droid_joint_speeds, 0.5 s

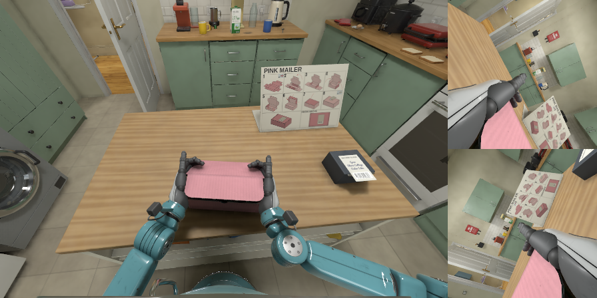R joints 16 38 -67 122 112 54 21, 419 -59 972, 60 77 21, 79 -55 -27, 0, tips 64 95 80, 24 80 105, 6 84 111. L joints -14 8 -22 121 -4 -9 113, 425 50 974, 51 -84 21, -85 -45 27, 0, tips 64 -96 80, 23 -80 105, 5 -84 111. Torso joints 323. Base. Head 0 49. Camera 141 0 1377, 66 0 -75, 0 -100 0

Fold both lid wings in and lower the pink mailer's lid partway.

[0.03, 0.10, 0.06, 0.07, 0.09, -0.08, 0.01, 1.00, 0.000, 0.000, 0.000, 0.000, 0.000, 0.000, 0.000, -0.002, 0.000, 0.08, 0.13, 0.02, 0.04, 0.11, -0.06, 0.03, 1.00, 0.000, 0.000, 0.000, 0.000, 0.000, 0.000, 0.000, 0.000, -0.002, 0.000, 0.000, 0.000, 0.000, 0.00, 0.00]
